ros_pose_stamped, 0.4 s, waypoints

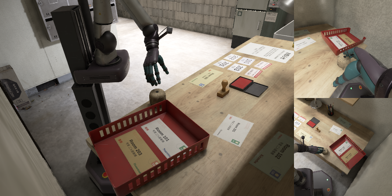R 346 -184 108, 38 -24 -89, -38 -92 9, 96, tips 15 -12 123, 21 106 124, 4 106 125, -13 107 122, -28 104 102. Camera 346 -985 554, -8 82 -57, 100 4 -8
pose: {position: {x: 0.3460, y: -0.1840, z: 0.1083}, orientation: {x: 0.956, y: -0.180, z: 0.217, w: 0.087}}
gripper: {position: 0.0960}
thumb: {thumb_x: 0.0150, thumb_y: -0.0121, thumb_z: 0.1231}
index: {index_x: 0.0211, index_y: 0.1057, index_z: 0.1242}
middle: {middle_x: 0.0040, middle_y: 0.1063, middle_z: 0.1253}
ring: {ring_x: -0.0125, ring_y: 0.1067, ring_z: 0.1216}
little: {little_x: -0.0281, little_y: 0.1044, little_z: 0.1022}

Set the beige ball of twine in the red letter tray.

pose: {position: {x: 0.3116, y: -0.2324, z: 0.1114}, orientation: {x: 0.941, y: -0.245, z: 0.210, w: 0.101}}
thumb: {thumb_x: 0.0149, thumb_y: -0.0120, thumb_z: 0.1231}
index: {index_x: 0.0211, index_y: 0.1056, index_z: 0.1243}
